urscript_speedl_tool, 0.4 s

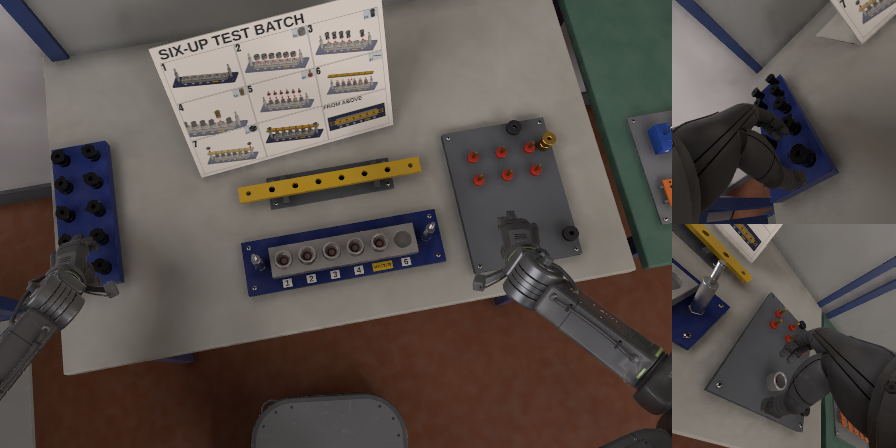R 313 1082 243, 17 99 0, -1 0 100, 58, tips 12 4 104, 20 75 105, 5 74 105, -9 34 56, -18 33 49. L -459 1106 211, 0 100 0, 29 0 -96, 51, tips 13 -7 104, 20 -71 105, 5 -72 105, -8 -33 56, -18 -33 50. Base. Camera 1170, 0 97 25, 100 0 0

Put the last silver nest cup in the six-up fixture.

speedl(in_tool([-0.049, 0.054, 0.093, 0.00, -0.04, 0.00]), a=5) # right
rq_move(74) # right
set_thumb([0.000, 0.000, 0.000]) # right
set_index([0.000, 0.000, 0.000]) # right
set_middle([0.000, 0.000, 0.000]) # right
set_ring([0.000, 0.000, 0.000]) # right
set_little([0.000, 0.000, 0.000]) # right
speedl(in_tool([0.000, -0.001, 0.000, 0.00, 0.00, 0.00]), a=5) # left
rq_move(92) # left
set_thumb([0.000, 0.000, 0.000]) # left
set_index([0.000, 0.000, 0.000]) # left
set_middle([0.000, 0.000, 0.000]) # left
set_ring([0.000, 0.000, 0.000]) # left
set_little([0.000, 0.000, 0.000]) # left
set_base([0.000, 0.000, 0.000])
